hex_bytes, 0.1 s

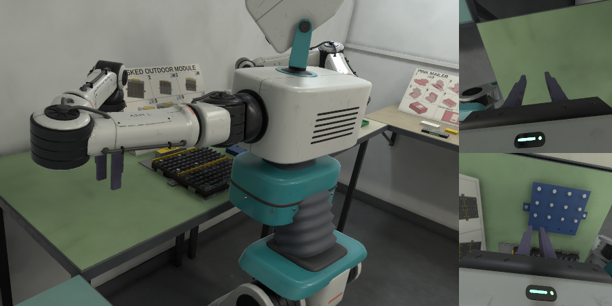R 83 487 1347, 0 100 0, 76 0 -65, 18. L -241 460 860, 0 100 0, -77 0 64, 50. Base. Camera 551, 5 38 92, 99 -13 0

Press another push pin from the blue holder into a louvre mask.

8787E9850800800800DC08008008008008008009C2800800800
